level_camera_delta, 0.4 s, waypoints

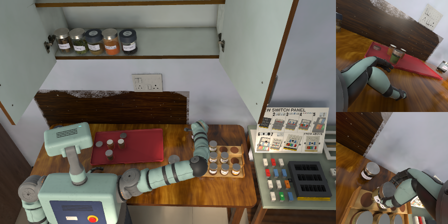R 155 1343 1068, 0 100 0, 47 0 88, 40, tips 12 12 105, 18 65 105, 3 66 105. L -461 1518 924, 92 34 21, 23 0 -97, 66, tips 13 0 104, 18 -78 106, 4 -78 106. Base. Camera 2267, -3 73 69, 100 4 0

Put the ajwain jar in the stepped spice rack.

R500515501500501500485t501513498i500492499m500495499 L500500500500500500501t500501500i500499500m500500500 B500500500
